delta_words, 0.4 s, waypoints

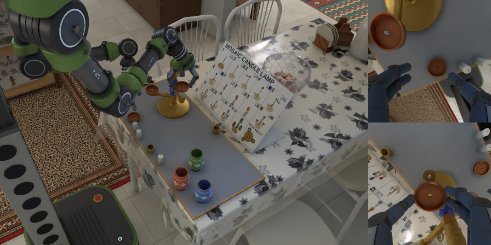R 25 934 1115, 0 100 0, -100 0 -5, 51, tips 0 -34 145, 12 34 146, -12 34 147. L -174 1018 1107, 9 99 9, 0 10 -100, 67, tips 0 43 145, 12 -41 146, -12 -41 147. Base. Camera 1892, 2 72 69, 100 -3 0

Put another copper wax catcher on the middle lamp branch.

R right 0 tipaway 0 close 15t500513497i500489498m500489498 L left 8 down 24 near 11 tipnear 5 ccw 32 tipleft 3 open 1t500501500i500499500m500499500
